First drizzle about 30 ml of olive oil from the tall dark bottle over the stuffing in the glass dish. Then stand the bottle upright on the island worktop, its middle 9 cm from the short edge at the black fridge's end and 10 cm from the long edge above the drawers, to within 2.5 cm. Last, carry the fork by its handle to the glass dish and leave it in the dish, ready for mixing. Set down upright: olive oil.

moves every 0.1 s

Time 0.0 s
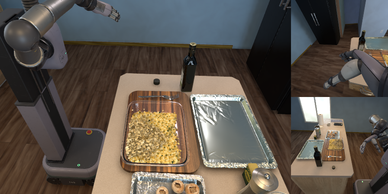C542 R453591498499561580596524483081t513490603i518589604m503590605r489590602e406570397

R500500501t500501500i500499500m500499500r500499500
R502501500500501500500t500504501i500498501r500496500
R505503498500503499500t500516504i500491503m500495501
R510507493499507499500t500507502i500495501m500499500
R517512488498512498500t500499500i500499500m500497500
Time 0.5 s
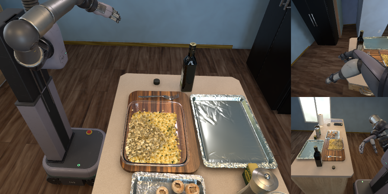C542 R456592496504561579595523478072t513500606i518582606m503587606r490586602e405570397

R524517483498517497500
R530521480498520496500
R533523477498522496500e502496506
R534523476497523496500e505495508
R534524476497524496500e509495511
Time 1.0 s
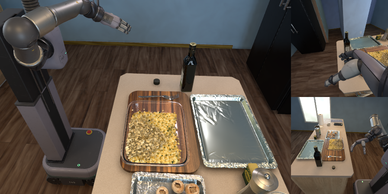C542 R468600487527562573586518453078t512494605i518585605m503585605r490586602e405568398

R534524477497524495500
R535524477497524495500
R535524477497524495500
R535524477497524496500
R535524477498524496500
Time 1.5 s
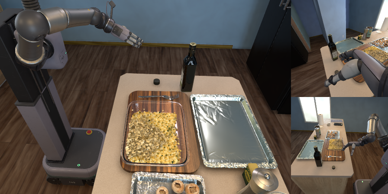C542 R486612475557562554562510422079t512494605i518585605m503585605r490586602e411566405

R535524478498523495500e533514516
R535524478497523495500e545537505
R536524478497523496500e551554499
R537525477498523496500e547560500
R538524479498522496500e539554506
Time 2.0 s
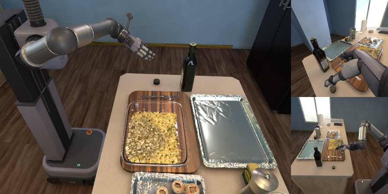C542 R503622465575559529533504406079t512494605i518585605m503585605r489586602e429580409

R538524482498520496500e532546513
R540522486498517496500e526534519
R542521490498514497500e522526523
R543519494499510498500
R541516497499506499500
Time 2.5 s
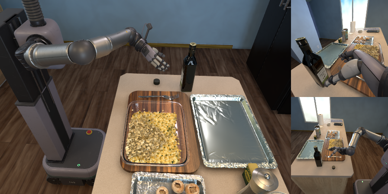C542 R521632458582557509511501401079t512494605i518585605m503585605r489586602e440596417

R533512500499503499500
R524508501
R513504501500501499500
R506501501
hold
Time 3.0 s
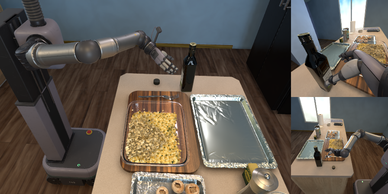C542 R530635458583556507509500400079t512494605i518585605m503585605r489586602e444599424

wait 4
R498498502
hold
R498498502
hold
hold
R503500502t500501500i500499500r500499500
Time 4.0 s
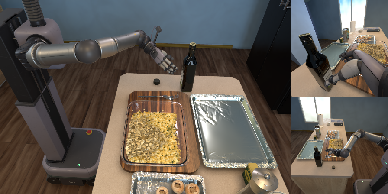C542 R530635459583556507509500400079t512494605i518585605m503585605r489586602e444599424

R508501502t500501500
R516504503500501500500t501500500
R524506504500502500500t500499500i500501500
R530509505500503500500
R533510505
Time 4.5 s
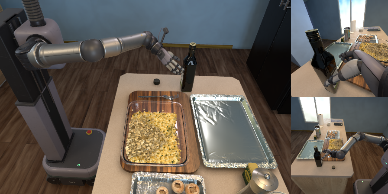C542 R539637460583556505506500400079t513494605i518585605m503585605r490585602e446602431

R531509504
R527507502t500504500i500496500m500496500r500496500
R520505501i500495500r500495500
R513502501t500504500i500495500m500495500r500495500
Rt500503500i500496500m500495500r500495500
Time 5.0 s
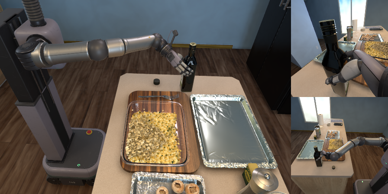C542 R549640461583556505506500400069t513498605i518579605m503581605r490580602e448608444

Rt500504500i500495500m500495500r500495500
Rt500504500m500495500r500495500
Ri500496500m500495500r500495500
Rt500503500i500495500m500495500r500495500
Rt500503500m500495500r500495500
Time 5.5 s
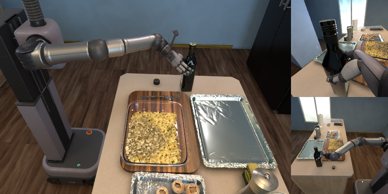C542 R550640461583556505506500400057t513503605i518573605m503573605r490572602e448609445

Rt500503500i500495500m500495500r500495500
Rt500499500i500501500m500498500r500499500
Rt500512500i500494500m500497499r500499500
Rt501527497i500487499m500494499r500497500
Rt502538492i499480497m500491498r500495500
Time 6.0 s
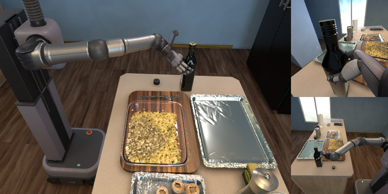C542 R550640461583556505506500400053t513505605i518571605m503571605r490571602e448609445

R499499500t502536493m500490498
Rt502536491i499478496m500487497
Ri500478496m500487498r500494499
hold
R499500500t502536492
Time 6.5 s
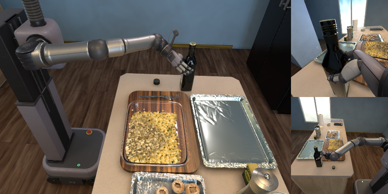C542 R550640461583556505506500400052t513506604i517570605m503570605r489570602e448609445

hold
hold
R499497500
R499494500
R499487499e500498497
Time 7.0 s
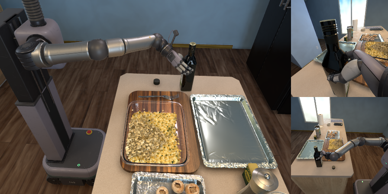C542 R550640461582556505506500400052t513506604i517570605m503570605r489570602e448609445

R497480498
R493472494
R489466491
R486466487
R486470486
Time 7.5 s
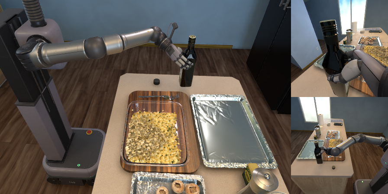C542 R547630458583556505506500400052t512506604i517570605m503570605r489570602e447603438

R487478488
R490484492
R494490496
hold
hold
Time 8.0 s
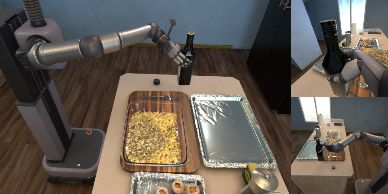C542 R544624454583556505506500400052t512506604i517570605m503570605r489570602e445599432

hold
hold
hold
R497497502
hold
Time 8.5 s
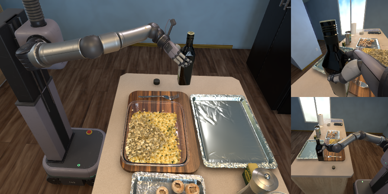C542 R544624454583556505506500400052t512506604i517570605m503570605r489570602e445599432

hold
hold
R494497499502500500500
R489497496504500500500
R480496490509500501500
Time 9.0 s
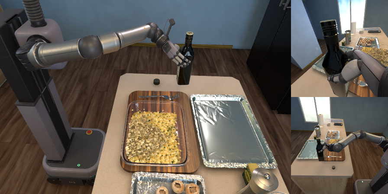C542 R543624453583556507506503400052t512506604i517570605m503570605r489570602e445598431

R472495485513499501500e489496459
R465494481518499501500
R460494478521498501500
R456494477522498502500
R455494477523498502500
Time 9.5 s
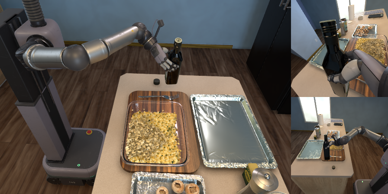C542 R529623445581554522507527404052t512506604i517570605m503570605r489570602e437596409

R455495478523498502500
R456495478523498502500
R459497479523498502500
R462499480523498502500
R467502482523498503500t506537492r501494500
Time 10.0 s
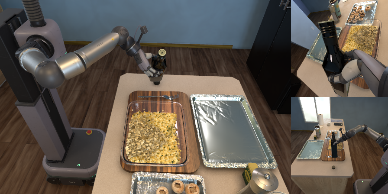C542 R510622435579545543509560421052t510506604i517570605m503571606r489571602e420600389

R471504483523498503500
R478508486523499503500
R483511488523499502500
R489514490523500502500
R493516491523500502500
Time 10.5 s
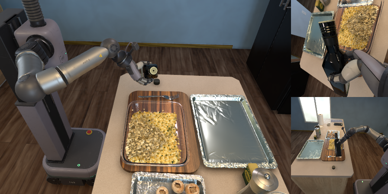C542 R502627429576531557507584446052t511506604i518570605m503571606r490571602e407606379

R496517493524500503500
R498517494524500503500
R499515494523500503500t507537491
R499513494523500503500
R500510493523500503500
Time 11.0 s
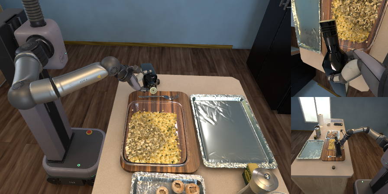C542 R502634427575513564502597477052t512506604i518571605m503571606r490571602e400611376

R500506493523500502500
R500502493523500502500
R499499493523500502500e494510497
R499496493523500503500t504535492
R500494493523500503500
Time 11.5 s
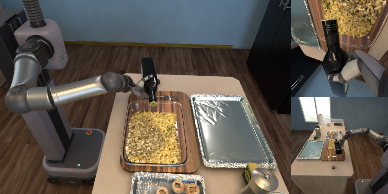C542 R502635423575494566498599511052t515507604i518571605m503571606r490571602e397615375

R500492493523500503500
R500491493522500502500
R500491492519500502500
R500493491515500501500t501535492i499477496m501487497
R500495490509500501500
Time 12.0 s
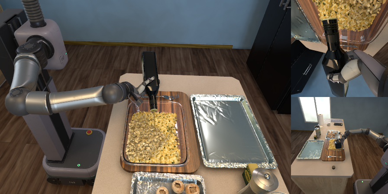C542 R503632419576479562495592538052t516507605i517571605m504571605r490570602e396617375

R500496489
R500496488502500500500t499536492
R501497488
R501498488
R501498488
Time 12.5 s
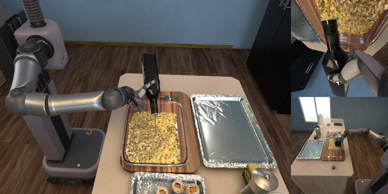C542 R504631413576477561495591541052t515507605i517571605m504571605r490570602e396617375

R500498488
R500498487
R500498487t499535492
R501497488
R501497489
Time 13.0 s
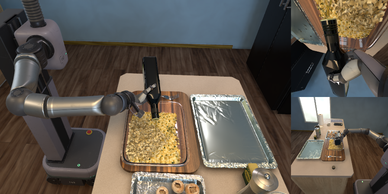C542 R505631407576477561495591541052t514507604i517571605m504571605r490571602e397617375

R501497491
R500498493
R499498496
R499498498
hold
